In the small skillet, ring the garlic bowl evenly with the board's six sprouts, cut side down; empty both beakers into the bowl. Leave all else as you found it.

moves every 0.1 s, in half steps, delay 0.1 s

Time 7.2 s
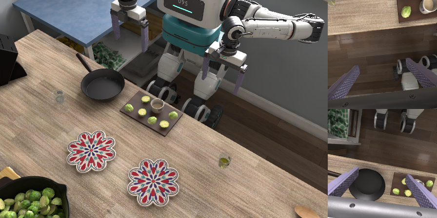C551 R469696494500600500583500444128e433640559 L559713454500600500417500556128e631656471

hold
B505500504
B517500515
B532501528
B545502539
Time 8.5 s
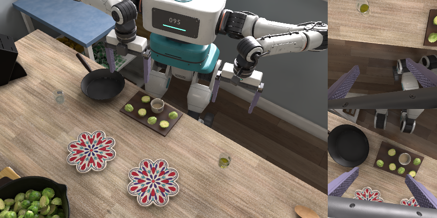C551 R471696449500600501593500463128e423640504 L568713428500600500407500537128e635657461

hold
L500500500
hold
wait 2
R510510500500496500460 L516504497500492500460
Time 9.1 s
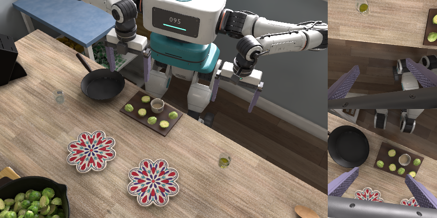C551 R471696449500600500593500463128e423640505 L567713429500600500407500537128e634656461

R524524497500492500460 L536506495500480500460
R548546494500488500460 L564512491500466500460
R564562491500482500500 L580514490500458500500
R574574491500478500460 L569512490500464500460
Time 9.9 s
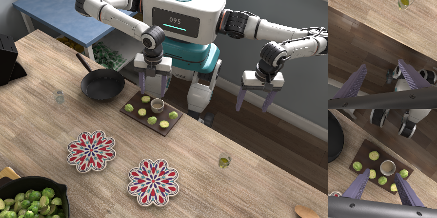C551 R494720446499600500599501485068e434648492 L586716426500600500400500502080e644669469

R512540500 L500500500500502500466
R502520500
hold
hold
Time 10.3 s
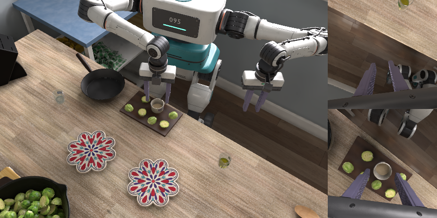C551 R497728446500600500599500488068e436652489 L586716426500600500400500503035e644669469

hold
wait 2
R500510502500496500500
R502522502500494500500
R502534502500492500500
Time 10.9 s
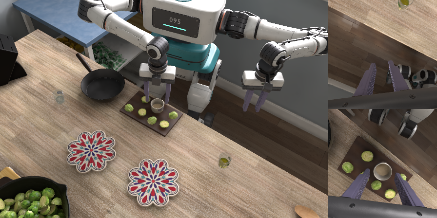C551 R497729446500600500599500490068e436653489 L586716426500600500400500503035e644669469

R502540502500490500500
R500536502500492500500
R500526502500494500497
R500514500500496500500
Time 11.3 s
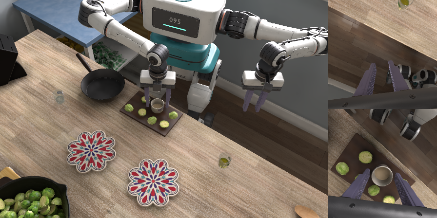C551 R498737447500600500600500496068e436657487 L586716426500600500400500503035e644669469

hold
R500500500
hold
R500498500500500500497
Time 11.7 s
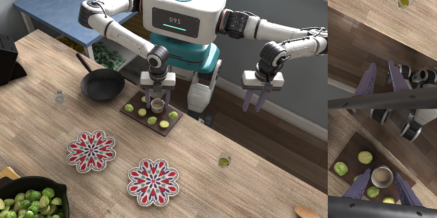C551 R498738447500600500600500497065e436658487 L586716426500600500400500503035e644669469

hold
R500500500500500500497
hold
R500500500500500500497
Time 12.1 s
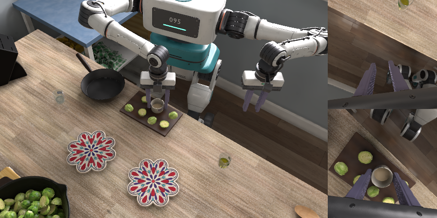C551 R498738447500600500600500497059e436658487 L586716426500600500400500503035e644669469

hold
R500500500500500500497
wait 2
R500498500
R500484500
R496462501
